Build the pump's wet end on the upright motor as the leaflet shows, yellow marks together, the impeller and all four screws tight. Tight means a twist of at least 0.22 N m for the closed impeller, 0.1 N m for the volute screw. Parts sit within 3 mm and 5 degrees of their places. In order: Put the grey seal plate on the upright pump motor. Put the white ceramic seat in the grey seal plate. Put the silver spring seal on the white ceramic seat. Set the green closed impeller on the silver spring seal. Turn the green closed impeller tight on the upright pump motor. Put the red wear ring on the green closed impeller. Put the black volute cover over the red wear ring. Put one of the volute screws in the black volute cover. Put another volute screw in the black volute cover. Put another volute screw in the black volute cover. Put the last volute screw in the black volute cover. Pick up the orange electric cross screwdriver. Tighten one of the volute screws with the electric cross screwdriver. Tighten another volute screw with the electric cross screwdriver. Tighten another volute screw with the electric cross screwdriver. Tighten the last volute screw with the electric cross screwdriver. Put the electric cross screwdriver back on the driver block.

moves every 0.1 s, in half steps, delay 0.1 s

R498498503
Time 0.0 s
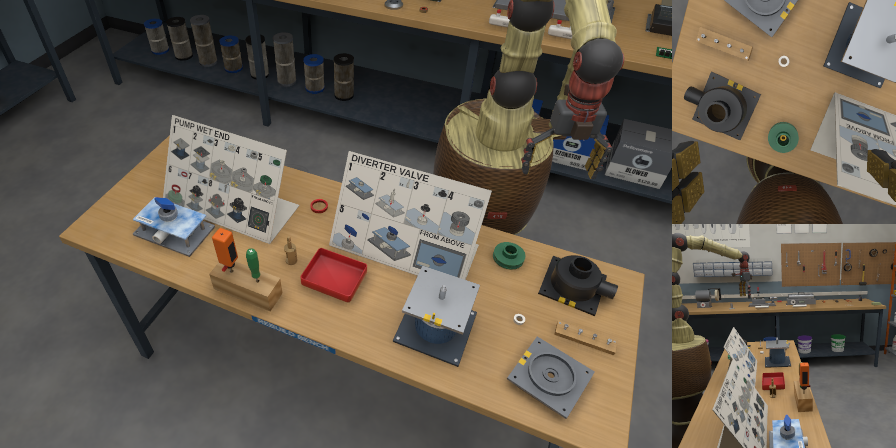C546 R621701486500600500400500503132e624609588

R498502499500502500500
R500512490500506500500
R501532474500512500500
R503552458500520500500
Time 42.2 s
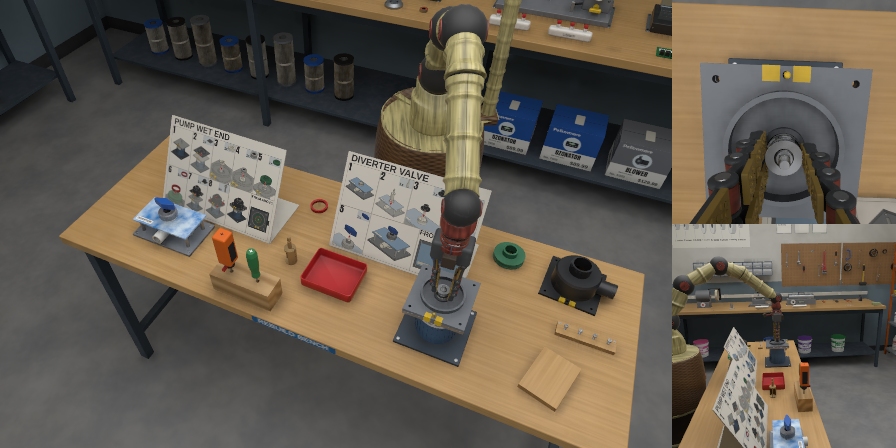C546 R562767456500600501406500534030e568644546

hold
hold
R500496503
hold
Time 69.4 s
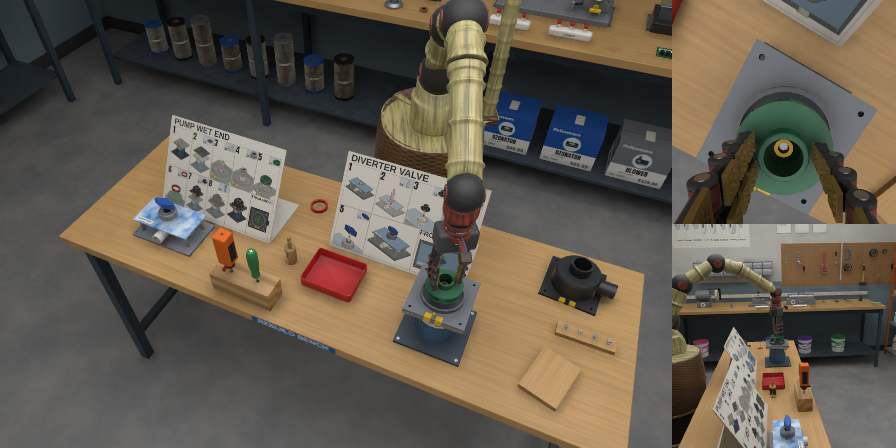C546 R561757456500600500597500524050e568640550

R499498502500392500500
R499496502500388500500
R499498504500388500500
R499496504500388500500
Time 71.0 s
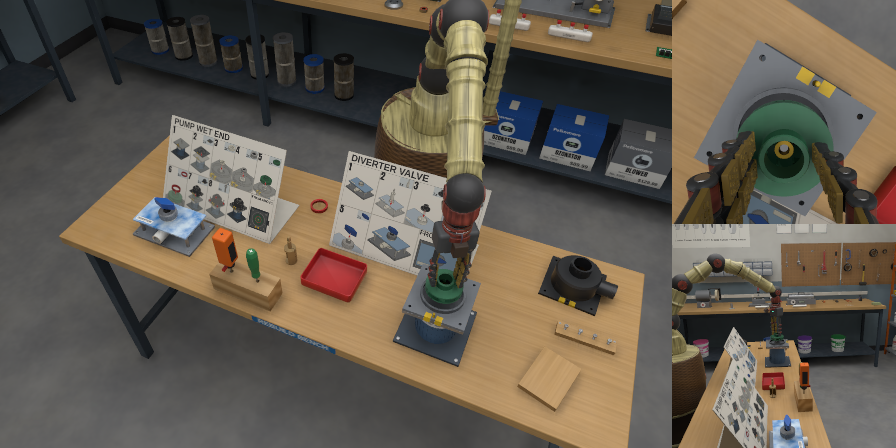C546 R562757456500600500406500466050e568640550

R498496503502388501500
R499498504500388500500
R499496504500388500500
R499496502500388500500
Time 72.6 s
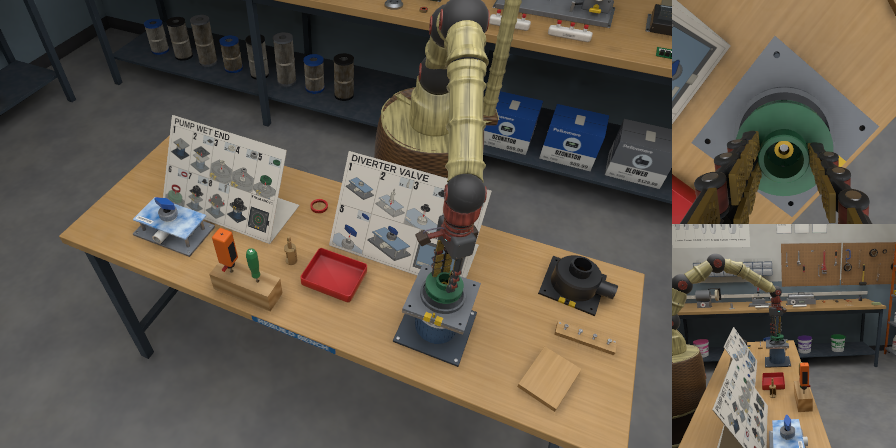C546 R562757456500600500530501405042e568640550

hold
R499496502498502499492
hold
hold
hold
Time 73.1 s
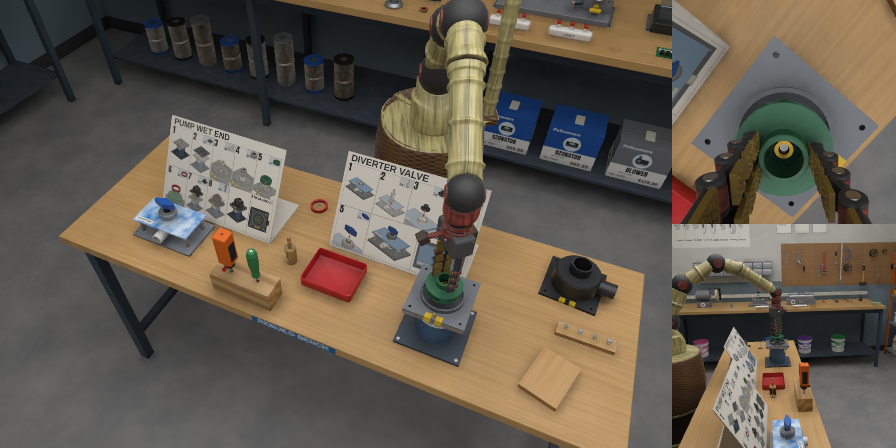C546 R562757456500600500530500404042e568640550

hold
hold
hold
R499496502500544500500
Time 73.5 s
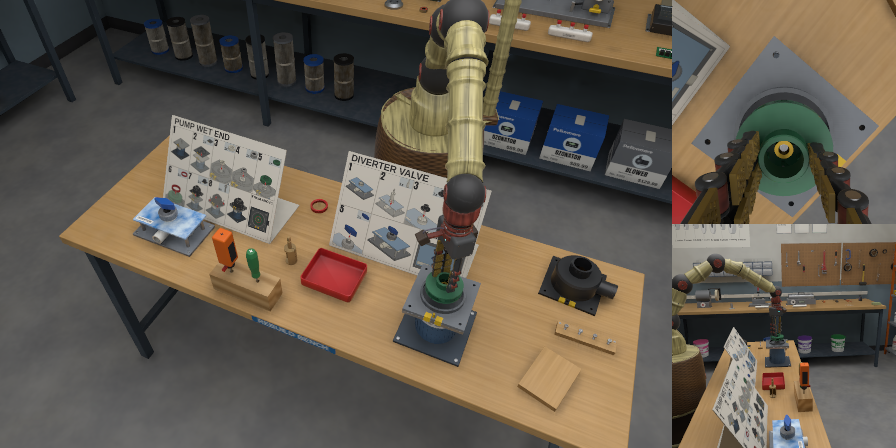C546 R562757456500600500530500404042e568640550

R499496502500590500500
R499498502498612499500
R499498502497612500500
R499498502499612502500
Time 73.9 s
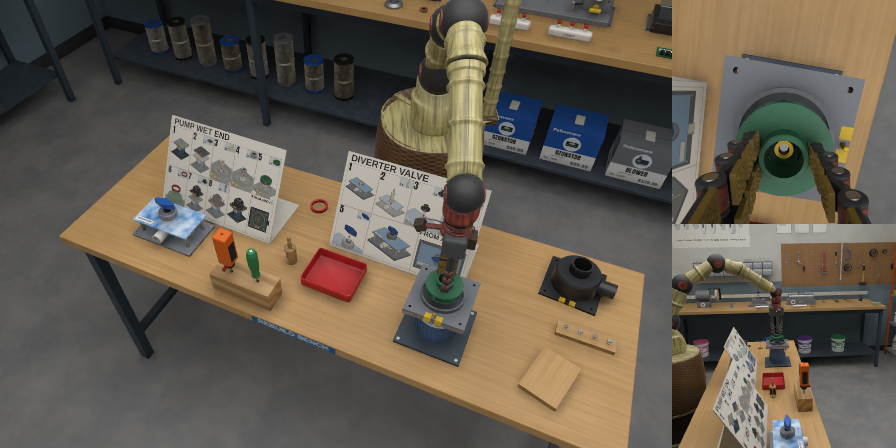C546 R562757456500600500468501405042e568640550

R499498502499612502500
R498498503498612499500
R498498503497612500500
R498498503499612502500
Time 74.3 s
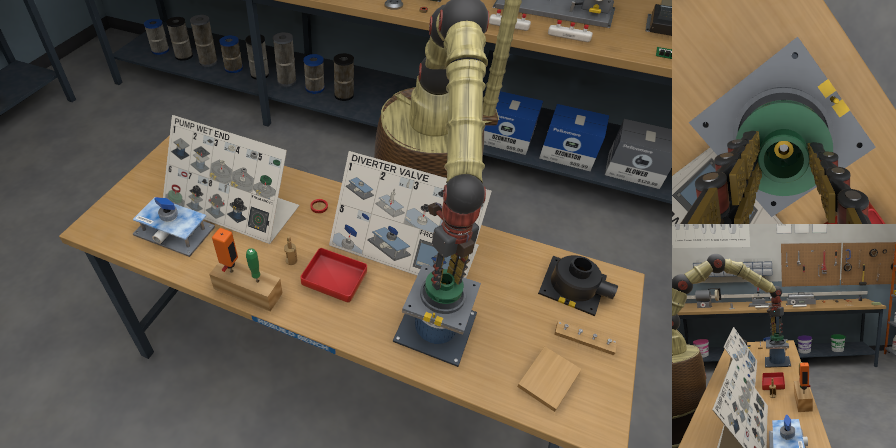C546 R562757456500600500409500458042e568640549

R500498503500612500500
R500498503500612500500
R500498503500612500500
R500498503500612500500
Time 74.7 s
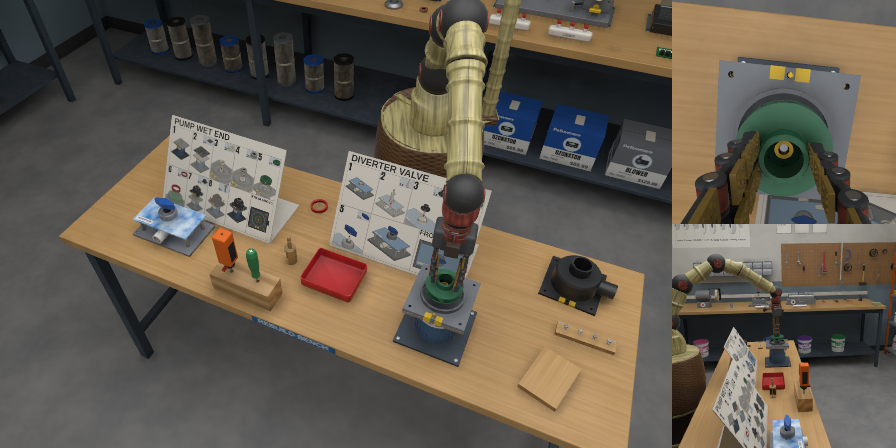C546 R561757456500600500407500538042e568640550

R500498503500612500500
R500498503499612502500
R500498503499612502500
R500498503500612500500
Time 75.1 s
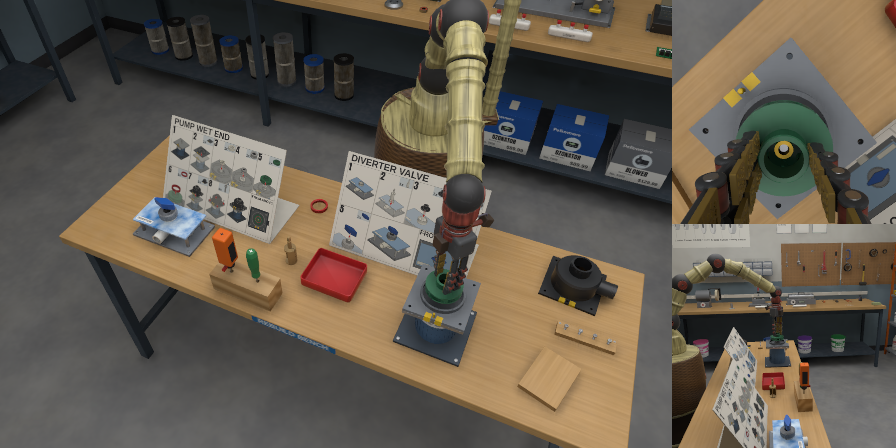C546 R561757456500600500474500596042e568640550

R502498501498612499500
R502498501498612499500
R502498501498612499500
R502498501498612499500
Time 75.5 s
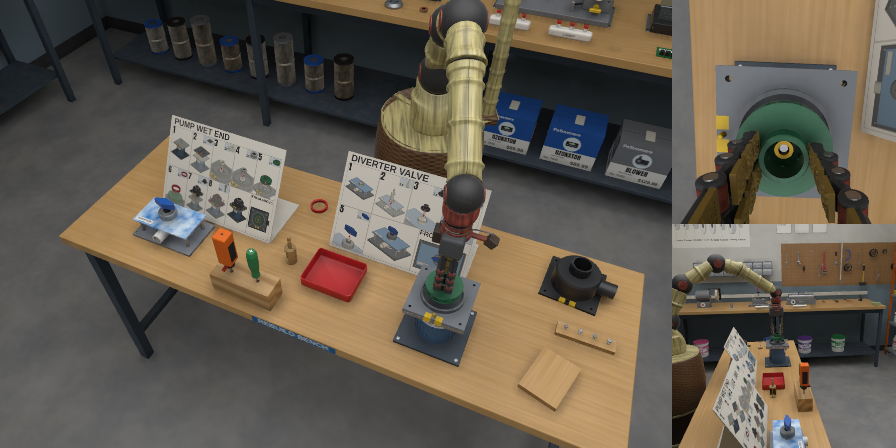C546 R561758456500600501543499590042e568640549

R500498500497612500500
R500498500497612500500
R500498500497606500510
R500498500499568502508
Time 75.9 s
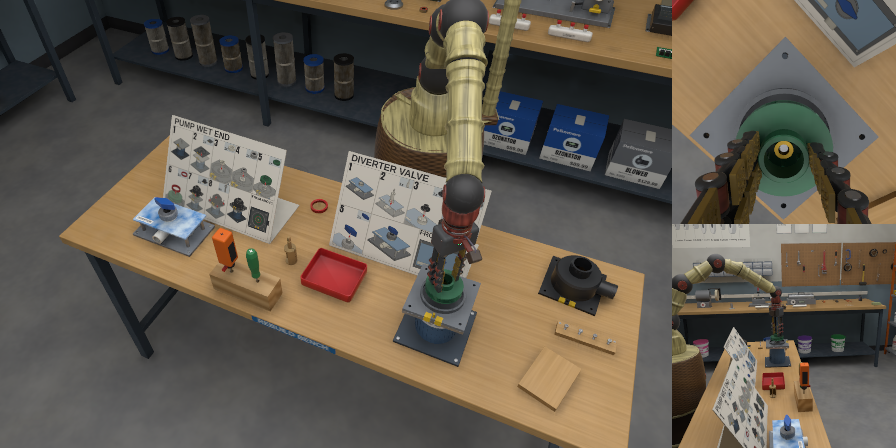C546 R561758456500600500598500522042e568640550

hold
hold
hold
hold
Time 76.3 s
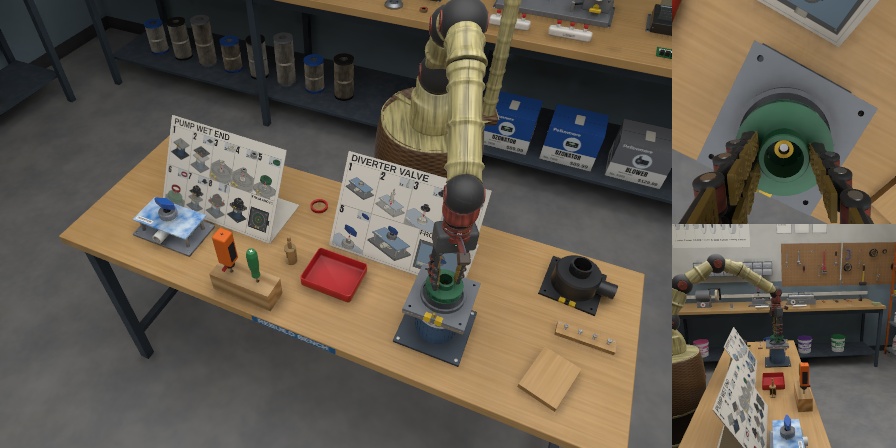C546 R562758455500600500599500511050e568640549

R499494504500492500500
R499494504500454500500
R498496503500414500500
R499498502500392500500
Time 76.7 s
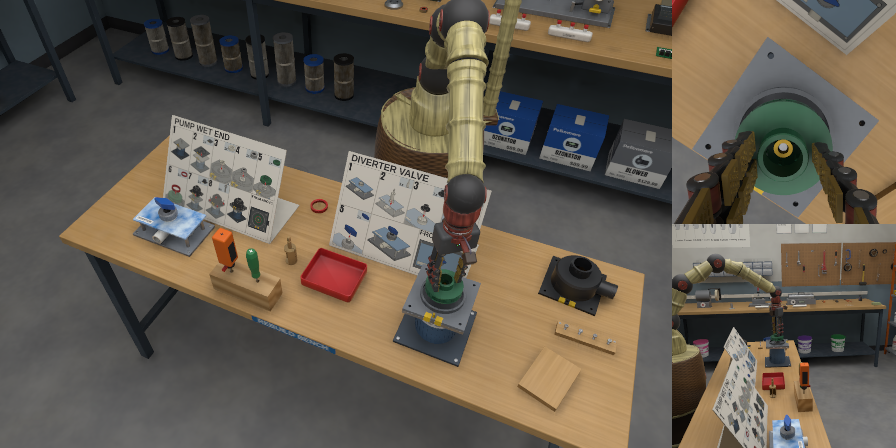C546 R562758456500600500591500541050e568640550

R499498502500388500500
R498496503500388500500
R498496503500388500500
R498496503501388498500
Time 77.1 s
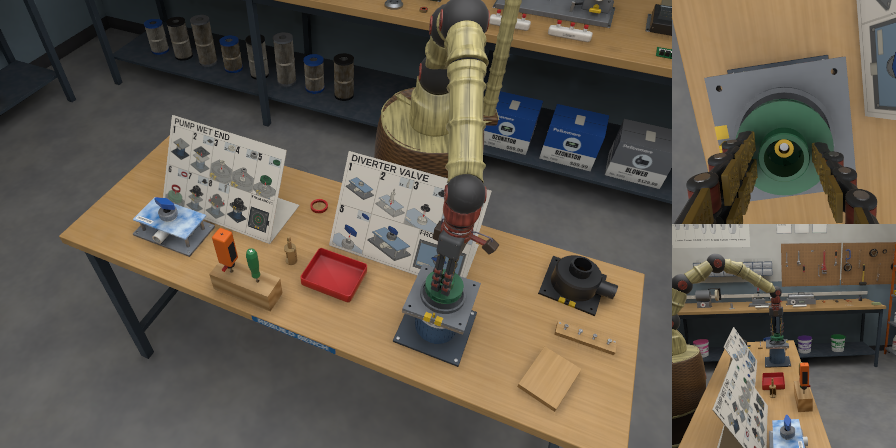C546 R562758456500600500532500595050e568640550

R499496502501390498500
R499496502500390500500
R499498502500388500500
R498498503500388500500
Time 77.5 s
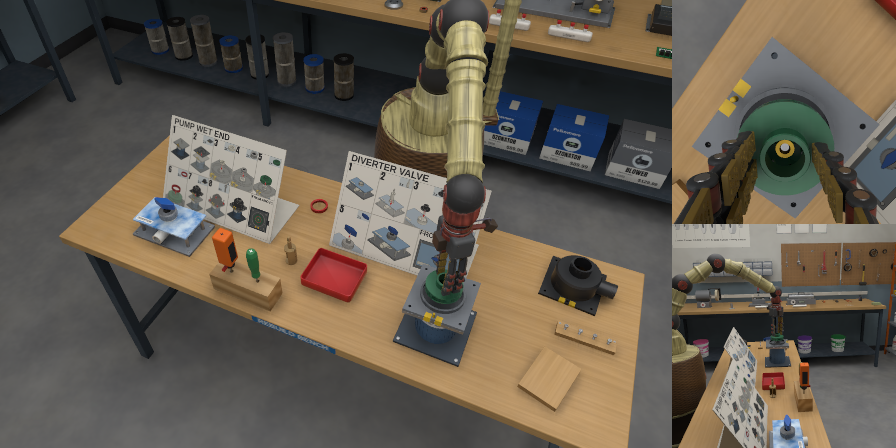C546 R562758456500600500454500589050e568640550

R498496503500388500500
R498496503500388500500
R499496502500388500500
R499496502500388500500
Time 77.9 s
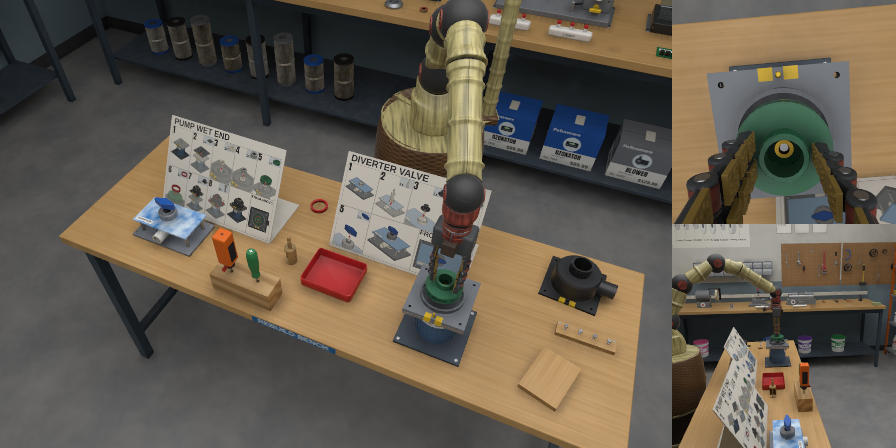C546 R561758456500600500407500536050e568640550

R499496502500388500500
R500498503500390500500
R499498502500390500500
R498498503500388500500
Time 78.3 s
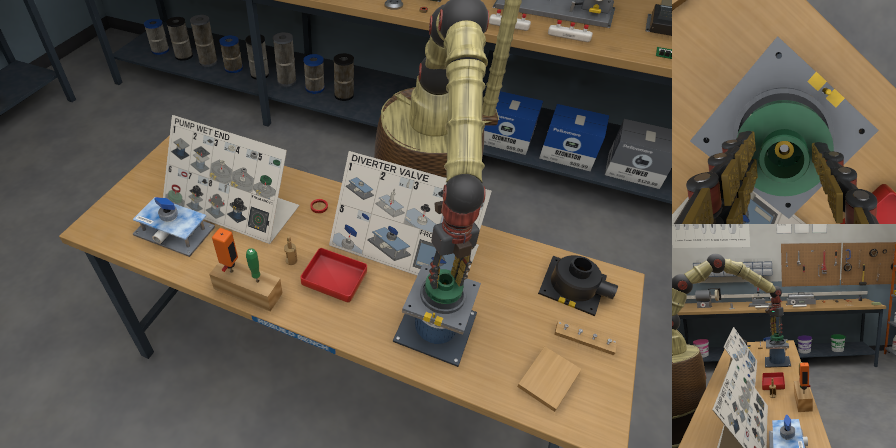C546 R562758456500600500409500458050e568640550

R498496503500388500500
R499496504500388500500
R499496502499388502500
R499496502499388502500
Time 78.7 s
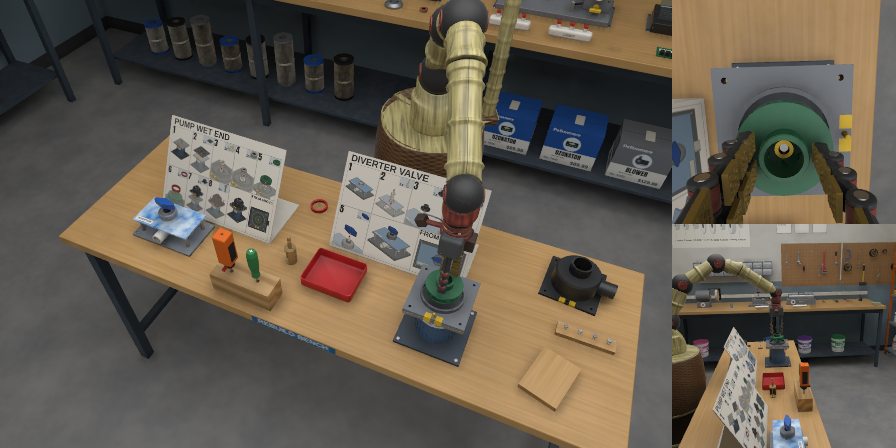C546 R562758456500600500469500405050e568640550

R499496502500388500500
R500496503500388500500
R499498502500390500500
R498498503500390500500
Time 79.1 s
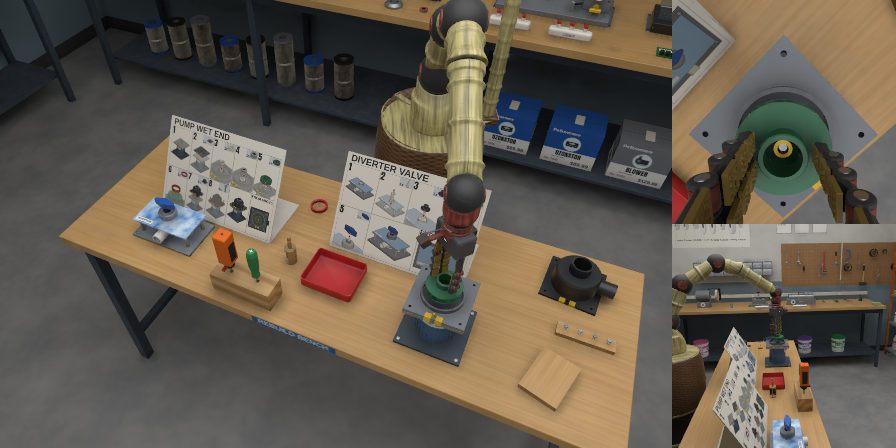C546 R562758456500600500548500412050e568640550

R498496503500396500500
R500496503500432500500
R500496503
hold
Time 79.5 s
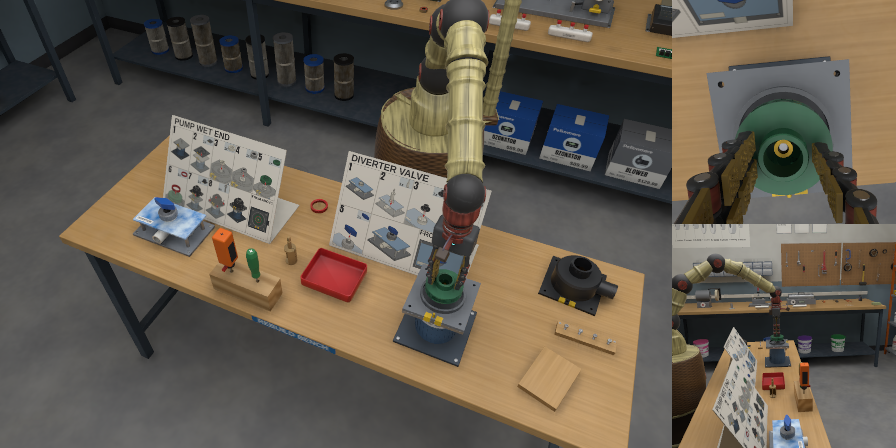C546 R562758456500600500589500455050e568640550

R498496503500500500485
hold
hold
R499498502
hold
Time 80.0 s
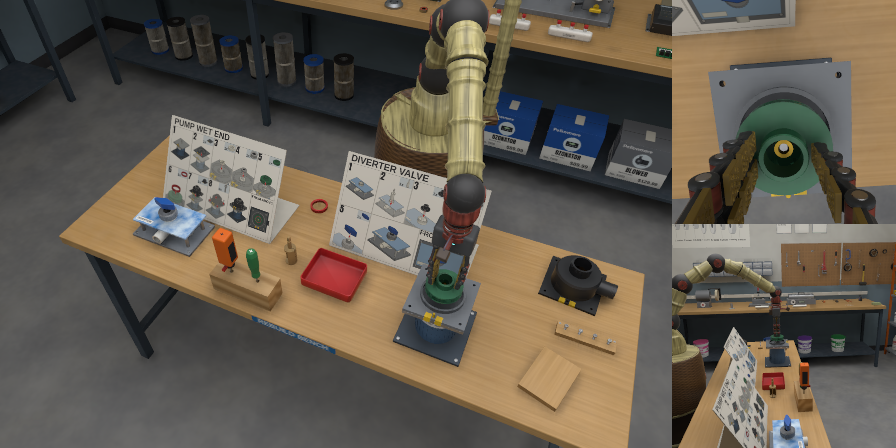C546 R562757456500600500589500455046e568640550

hold
hold
hold
R499498502500502500490
hold
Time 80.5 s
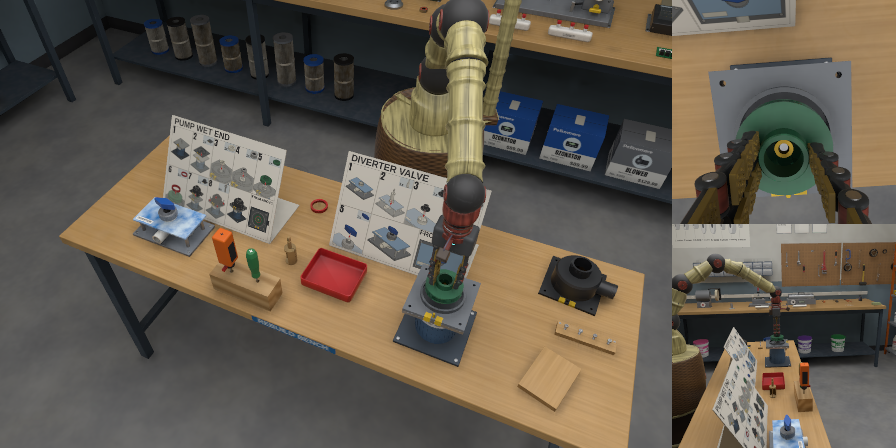C546 R562758456500600500589500455042e568640550

hold
hold
hold
hold
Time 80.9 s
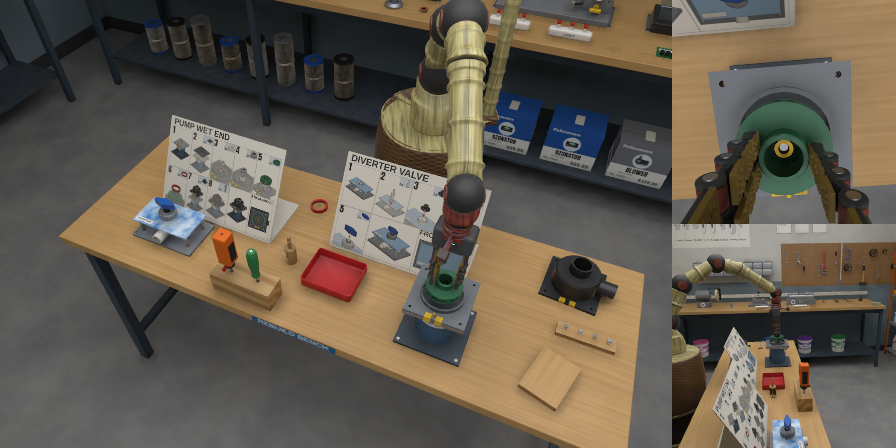C546 R562758456500600500589500455042e568640550

hold
R499498502500544500500
R499498502500588500500
R499498502498608499500
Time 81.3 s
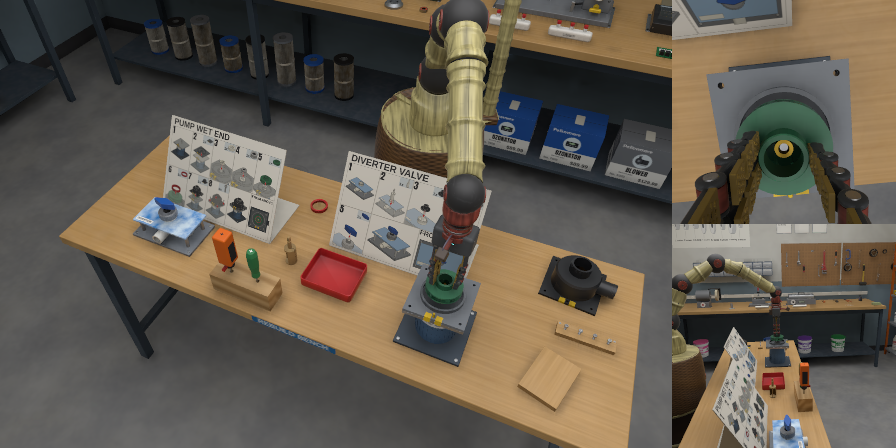C546 R562758456500600500584500445042e568640549

R499498502498610499500
R499498502498610499500
R499498502498610499500
R499498502497610500500
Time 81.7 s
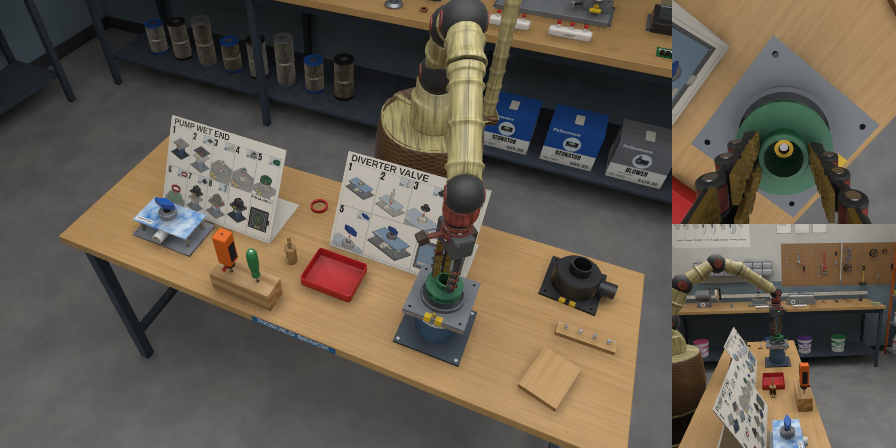C546 R561758456500600501519501402042e568640549

R499498502497610500500
R499498502497610500500
R499498502497610500500
R499498502497610500500
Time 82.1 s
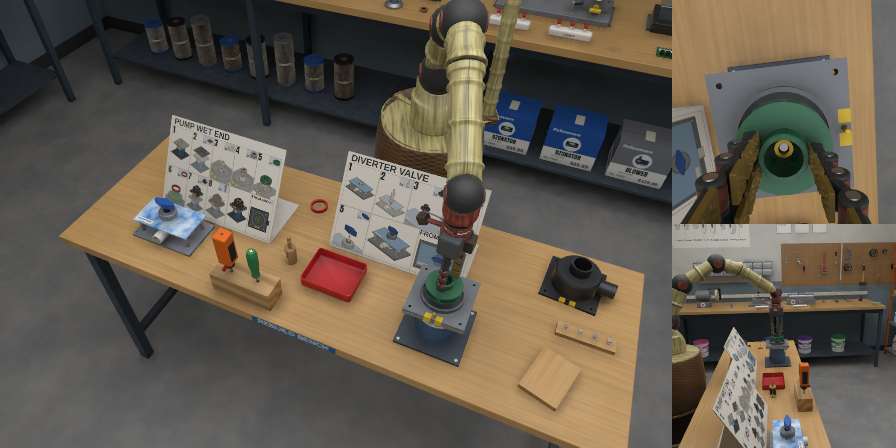C546 R561758456500600501443501418042e568640549

R499498502497610500500
R499498502499610502500
R499498502500610500500
R499498502500608500500
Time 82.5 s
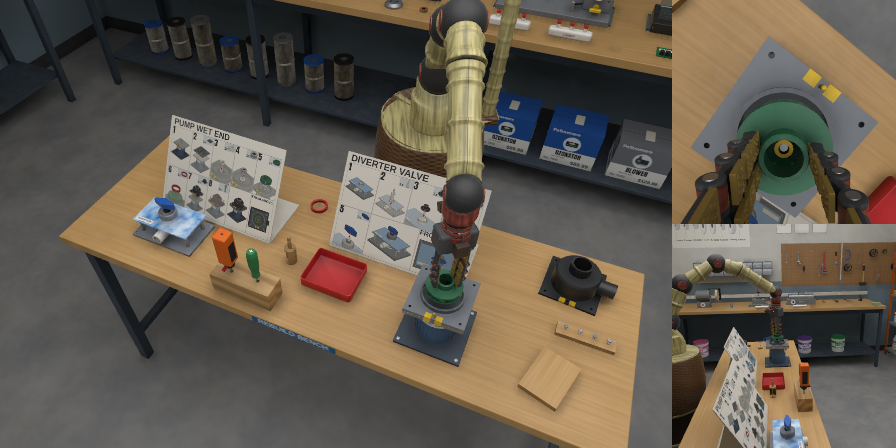C546 R561758456500600500400500494042e568640549

R499498502499608502500
R499498502499610502500
R499498502499610502500
R499498502500610500500
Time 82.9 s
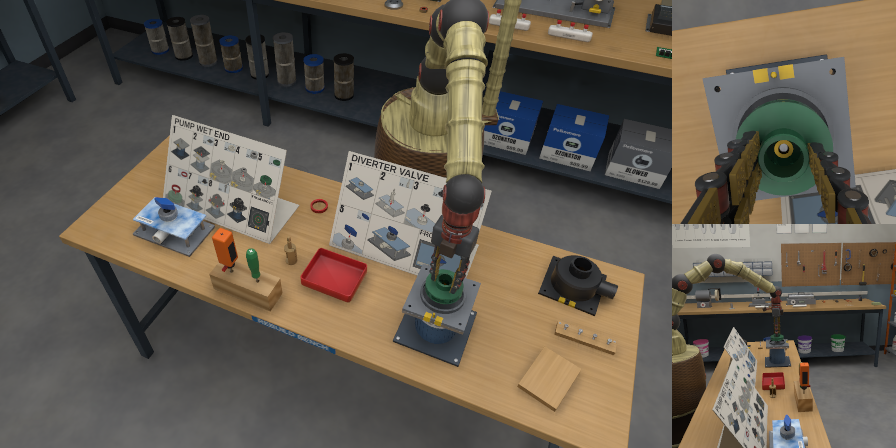C546 R561758456500600500420500560042e568640549

R499498502500610500500
R499498502500610500500
R499498502499606502500
R499498502499584502500
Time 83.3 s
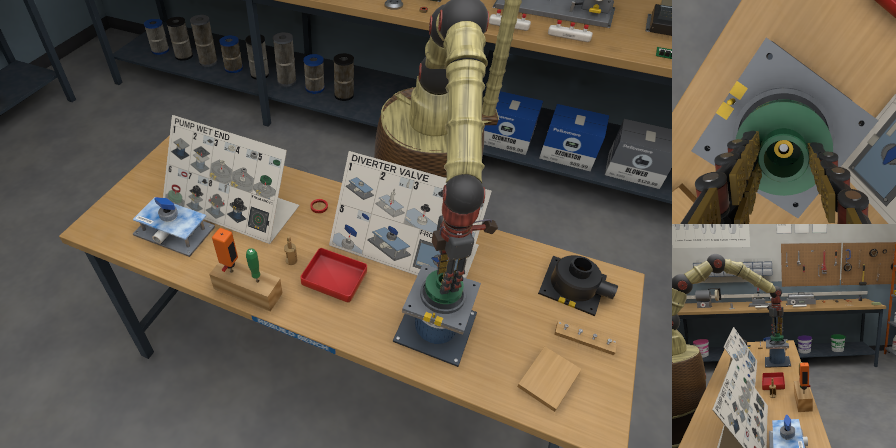C546 R561758456500600500487500599042e568640549

R499498502500560500500
R499498502498550499500
R500498500498548499500
R500498500497548500500
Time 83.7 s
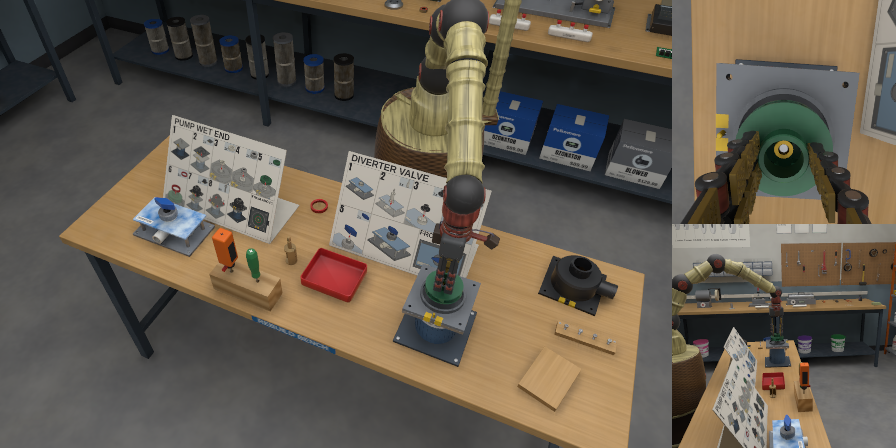C546 R561758456500600501540499592042e568640549

R500496500499544502500
R499496502500530500500
hold
hold
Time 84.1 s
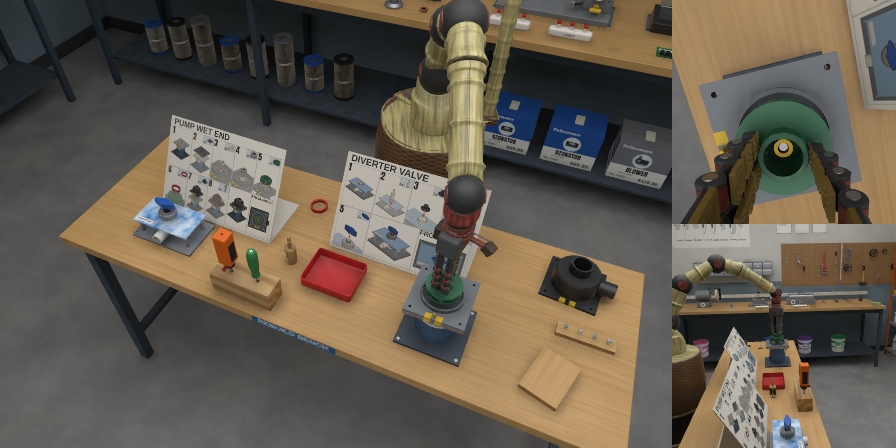C546 R562758456500600501560499580042e568641549

R498496503497502500511
hold
hold
R498496503500502500500
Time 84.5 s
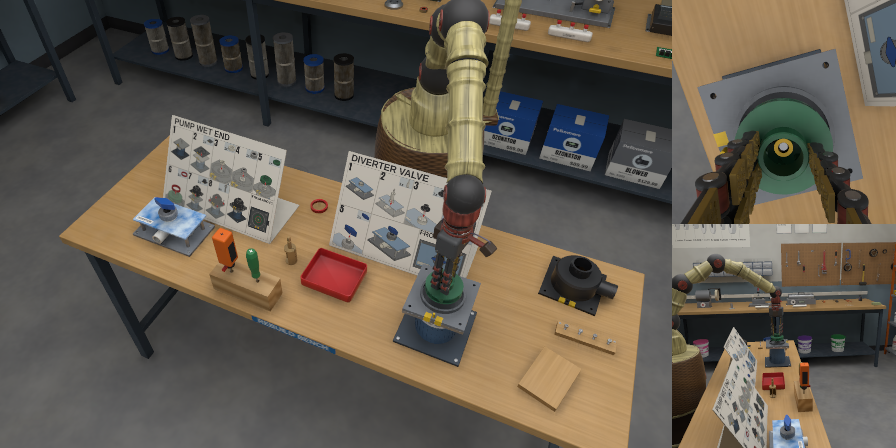C546 R562758456500600500561500579043e568640550

hold
R499498502
hold
hold
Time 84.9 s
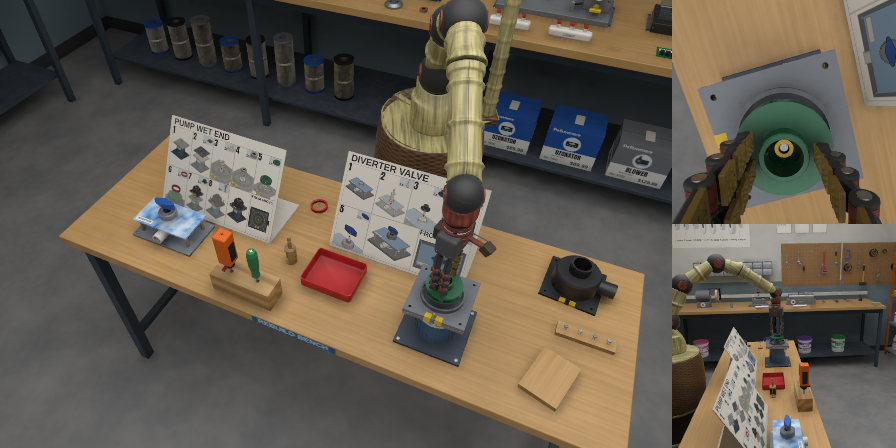C546 R562758456500600500562500579053e568640550

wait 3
R499484502
R497468505
R490446515500504500500
R478436534500508500521
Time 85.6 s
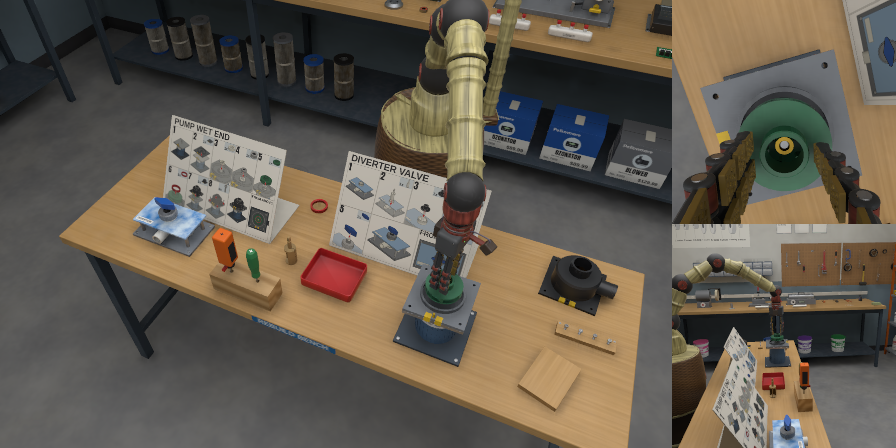C546 R561755456500600500561500579053e568639551

R458446559500516500500
R442468582500524500500
R434484593500528500500
R432486592500528500500
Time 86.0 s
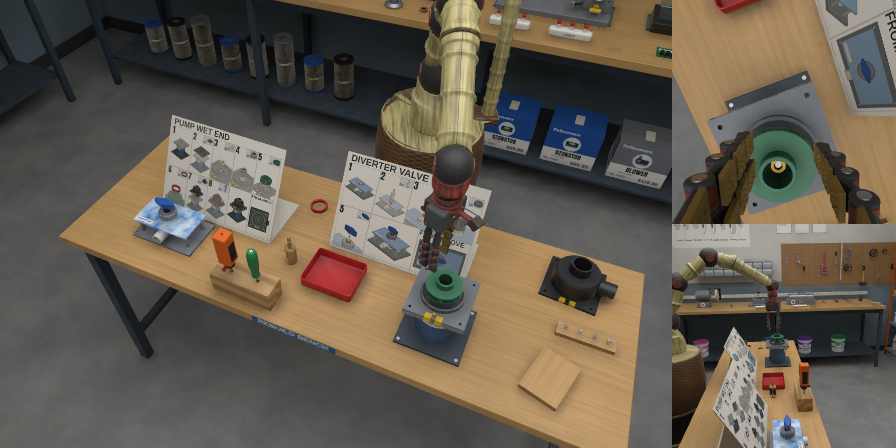C546 R554746467500600500570500572054e565631562

R434486593502528501500
R434486593502528501500
R436484594502528501500
R436484594503528500500
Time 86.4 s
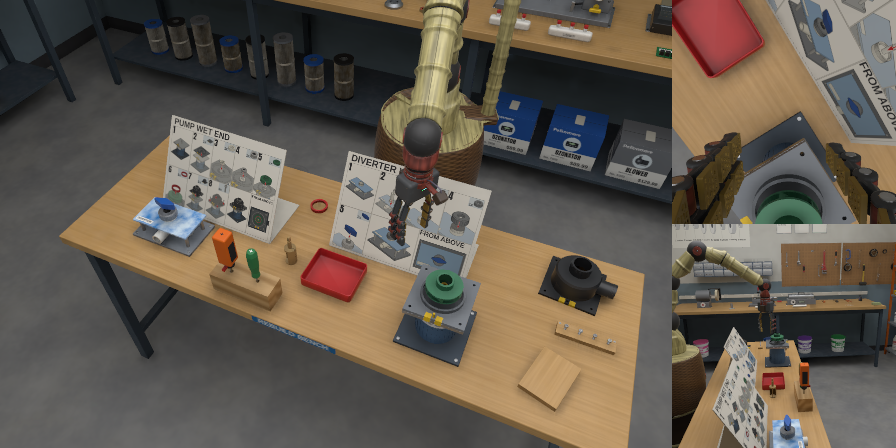C546 R540743486500600499583501556074e562623576

R436486594503526500500
R434486593502526501500
R434486593502528501500
R436484594502528501500
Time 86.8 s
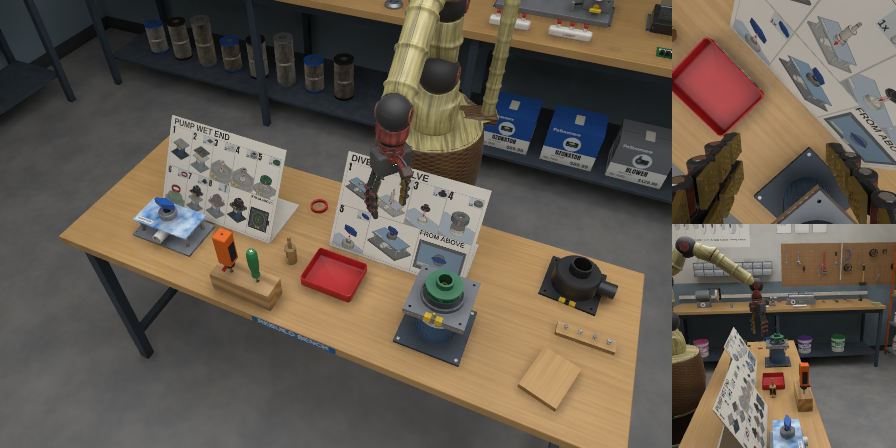C546 R527741505501600499592500538074e560618590

R436486594502528501500
R436486594503528502500
R436486594503528502500
R434484593502528501500
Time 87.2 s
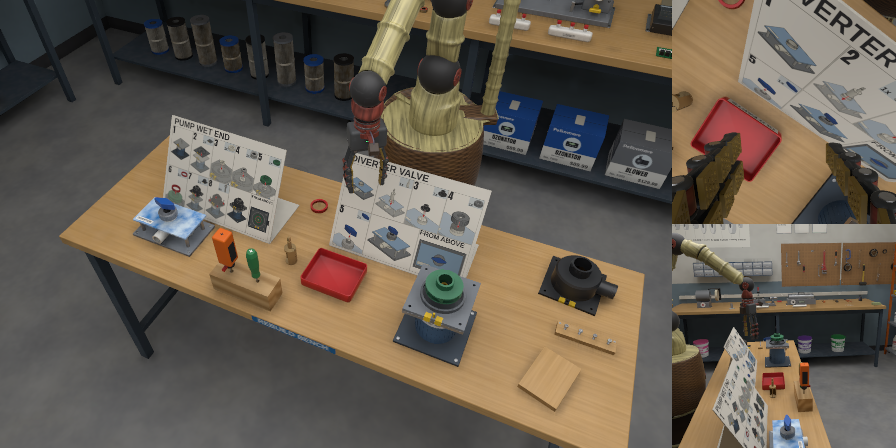C546 R513738525501600499598500519074e560615602

R434484593502528501500
R434486596503526502500
R436486594503526502500
R436490594502528501500
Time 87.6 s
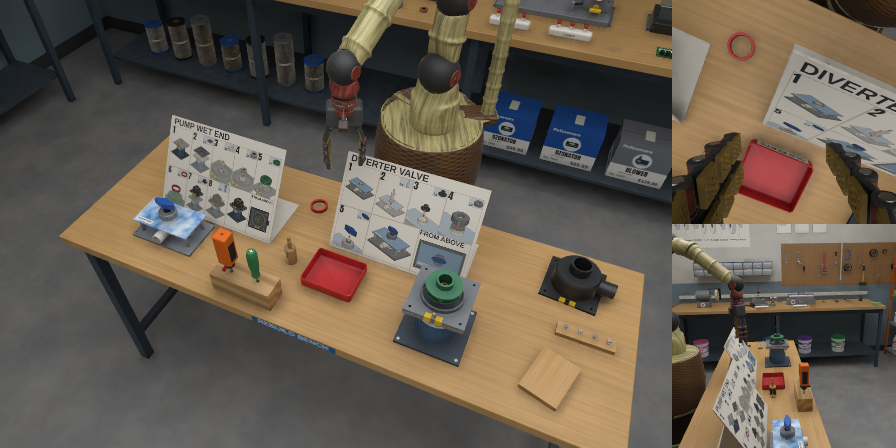C546 R499735544500600499600500499074e561614611

R436492594502528501500
R436498594503528502500
R441514586503524502500
R451536573503520502500
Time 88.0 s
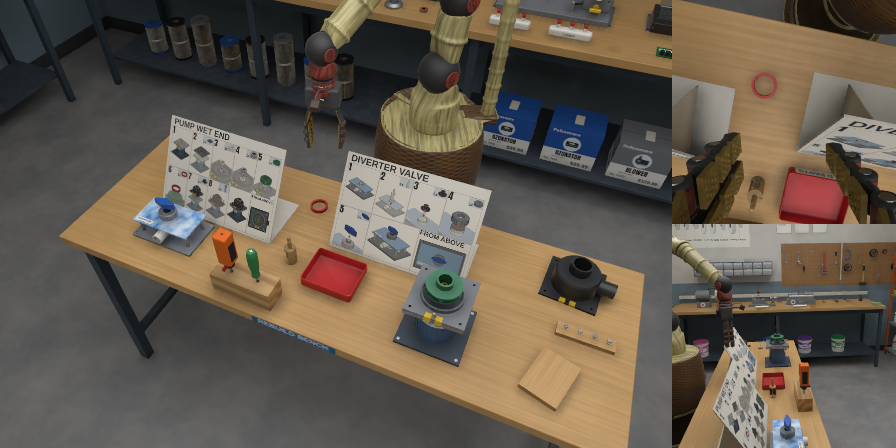C546 R484735565500600499597499476074e559613615

R470570545503512502500
R488596516
R500612500502500501500
R503612500
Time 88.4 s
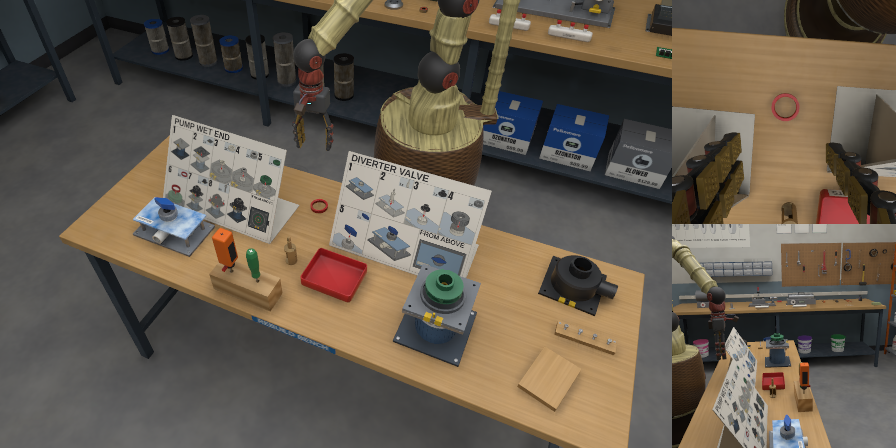C546 R478751573500600500595500469074e549618611

R503612502
R502610504
R502610501
R502610501
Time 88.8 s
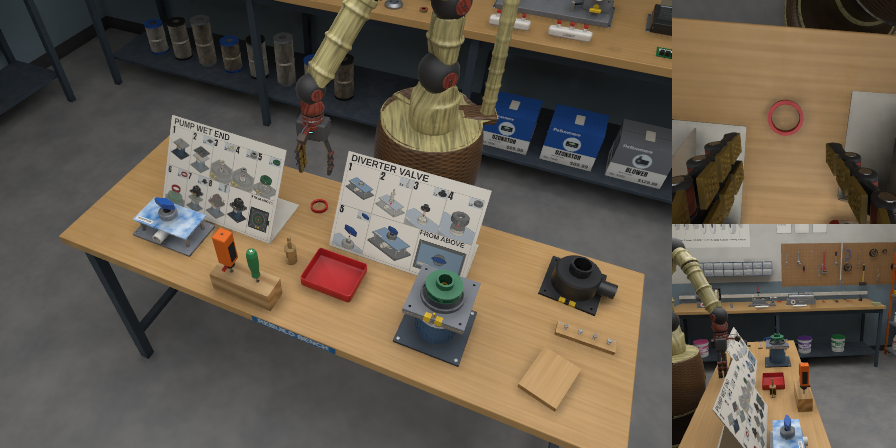C546 R479772573501600500595499469074e538624605

R503604500
R502590501
R502564501
R502540501
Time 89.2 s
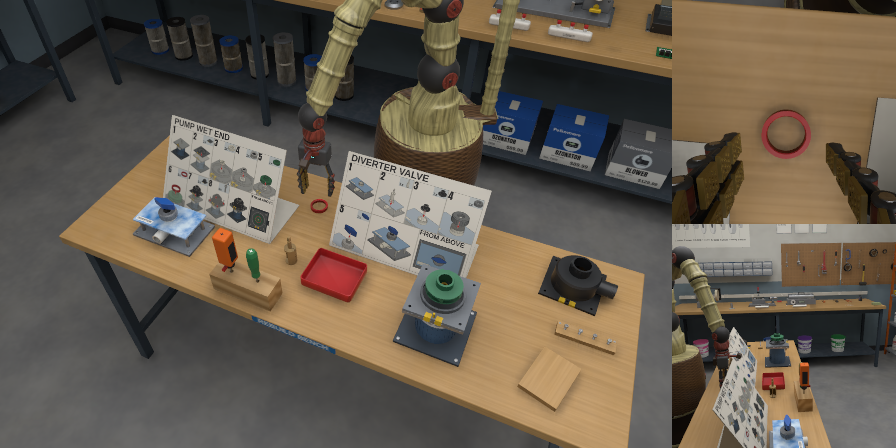C546 R479796573501600501595499469074e523636597

R502516501
R502504501
hold
hold
